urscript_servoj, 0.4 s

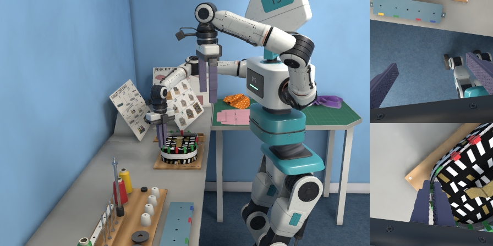R joints 97 22 -109 74 101 -77 115, 548 -133 103, 0 0 -100, -91 -42 0, 7. L joints 150 43 -124 76 -53 111 -153, 430 329 463, 0 0 -100, 0 -100 0, 128. Torso joints 375. Base. Camera 705 1496 790, -15 -93 -34, -98 18 -4
servoj([1.6892, 0.3910, -1.8946, 1.2917, 1.7579, -1.3372, 1.9991]) # right
rq_move(241) # right
servoj([2.6214, 0.7496, -2.1596, 1.3228, -0.9214, 1.9433, -2.6696]) # left
rq_move(0) # left
set_torso([0.375])
set_base([0.000, 0.000, 0.0000])

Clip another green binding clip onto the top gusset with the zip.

servoj([1.6822, 0.3897, -1.8961, 1.2892, 1.7536, -1.3318, 1.9987]) # right
rq_move(213) # right
set_base([0.000, 0.000, 0.0001])
